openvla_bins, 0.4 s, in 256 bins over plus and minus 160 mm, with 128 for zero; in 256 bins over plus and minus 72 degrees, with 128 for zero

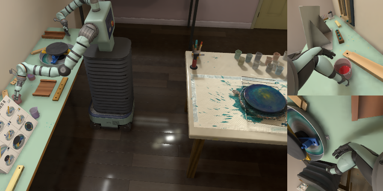R -715 -595 2390, 50 59 -64, 4 72 69, 37, tips 12 14 105, 18 64 105, 3 64 105. L -924 -8 1841, -41 67 62, -17 -73 67, 80, tips 12 7 104, 18 -86 105, 3 -86 105. Base. Camera 1376, 0 -71 -71

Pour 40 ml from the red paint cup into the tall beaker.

128 128 128 128 128 128 118 128 128 128 128 128 128 128 128 128 134 94 94 128 128 128 254 128 128 128 128 128 128 128 128 128 128 128 128
